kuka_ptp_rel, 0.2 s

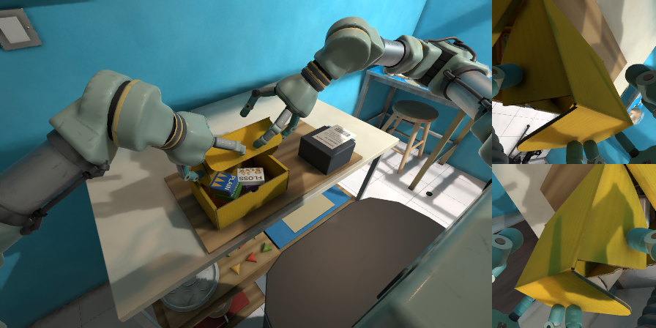R joints 89 46 -73 125 -116 75 44, 470 -63 195, 33 59 -74, -86 -13 -49, 100, tips 0 -58 146, 51 30 147, -51 29 147. L joints 84 44 -66 126 -121 82 43, 469 61 195, 34 -58 -74, 87 -12 49, 100, tips 0 58 146, 50 -29 147, -51 -29 146. Torso joints 290. Base. Camera 110 213 503, 62 -40 -67, -56 -83 -3

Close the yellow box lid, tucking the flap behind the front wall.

R: PTP_REL {A1 0.18, A2 -0.26, A3 -1.33, A4 2.64, A5 -4.57, A6 0.87, A7 2.19}
R: GRIP(99.5)
R: SET_index({index_x 0.2, index_y -1.3, index_z -0.3})
L: PTP_REL {A1 0.39, A2 -0.34, A3 -1.66, A4 2.63, A5 -4.32, A6 0.94, A7 1.78}
L: GRIP(99.2)
